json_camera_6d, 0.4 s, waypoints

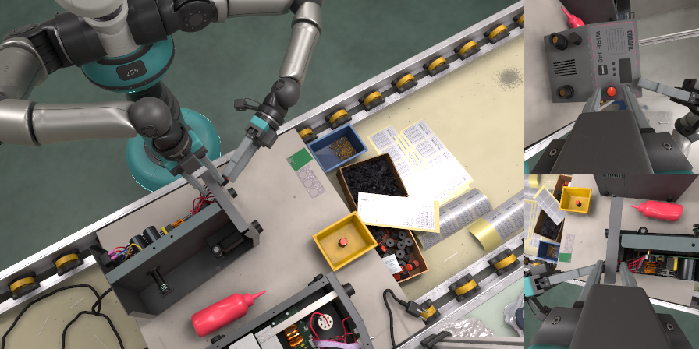R -109 19 922, 36 51 78, -80 60 -3, 32. L -71 0 987, -55 83 -10, -17 -23 -96, 40. Camera 1179, 0 -34 -94
{"right": {"position": [-0.109, 0.019, 0.922], "rotation": [0.487, 0.612, -0.623, -0.797, 0.604, -0.030], "gripper": 0.032}, "left": {"position": [-0.071, 0.000, 0.987], "rotation": [0.816, 0.513, -0.265, -0.168, -0.229, -0.959], "gripper": 0.040}}

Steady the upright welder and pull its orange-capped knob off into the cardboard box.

{"right": {"position": [-0.108, 0.020, 0.923], "rotation": [0.486, 0.612, -0.624, -0.797, 0.604, -0.029], "gripper": 0.000}, "left": {"position": [-0.072, 0.000, 0.987], "rotation": [0.817, 0.512, -0.265, -0.168, -0.229, -0.959], "gripper": 0.040}}
